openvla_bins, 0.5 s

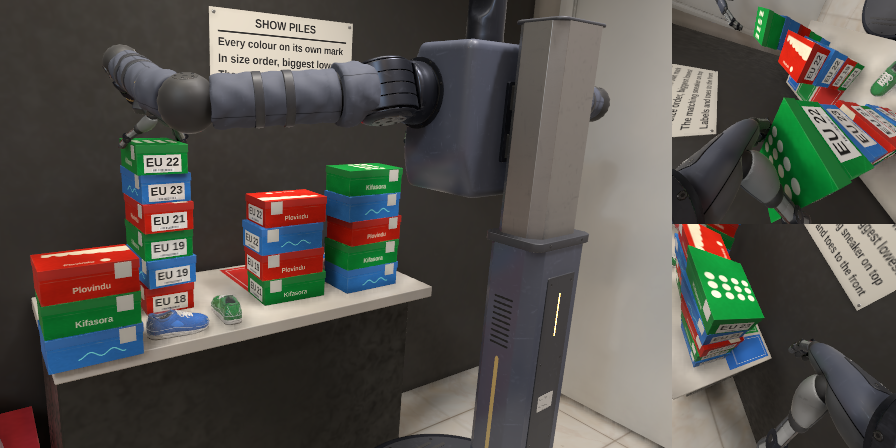R 272 -211 1531, 1 94 34, -93 -12 36, 96, tips 15 -25 116, 21 118 116, 4 120 117, -12 119 113, -27 112 96. L -417 -173 1238, -42 69 58, -80 1 -60, 96, tips 14 24 117, 20 -113 120, 4 -107 125, -12 -107 121, -28 -103 103. Base. Camera 508, 4 -97 -23

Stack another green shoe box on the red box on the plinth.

128 128 128 128 128 128 255 128 128 128 128 128 128 128 128 128 128 128 128 128 128 128 128 124 123 128 126 128 252 128 112 133 128 135 130 128 132 128 128 130 128 128 127 128 128 128 128
